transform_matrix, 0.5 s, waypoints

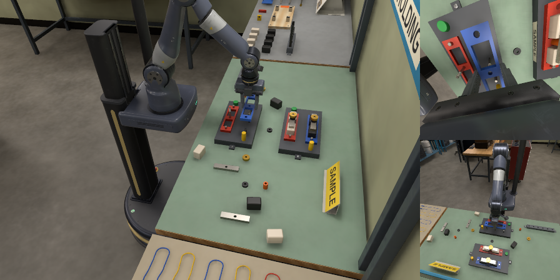R 441 23 957, 1 0 -100, 100 0 1, 46. Base. Camera 631 -1111 1816, -23 70 -67, 96 26 -6
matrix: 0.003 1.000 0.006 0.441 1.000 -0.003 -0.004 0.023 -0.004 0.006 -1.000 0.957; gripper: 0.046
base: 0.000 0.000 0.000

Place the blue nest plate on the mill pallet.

matrix: 0.003 1.000 0.003 0.440 1.000 -0.003 0.004 0.024 0.004 0.003 -1.000 0.932; gripper: 0.036
